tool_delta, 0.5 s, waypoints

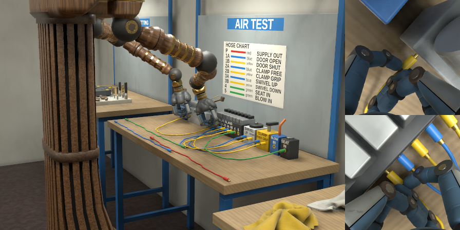R 232 600 2542, 34 92 -17, -85 22 -48, 0, tips 0 34 114, 13 2 157, 0 -7 140, -11 3 157. L 83 596 2830, 23 97 12, 86 -26 44, 0, tips 0 -34 115, 14 0 164, 0 7 139, -14 0 164. Base. Camera 628, 0 20 98, 100 0 0

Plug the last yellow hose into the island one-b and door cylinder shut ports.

R500500500t500499504i500498502m499497494r496498504 L500500501t500501504i497499500m500503495r503500500 B500500500
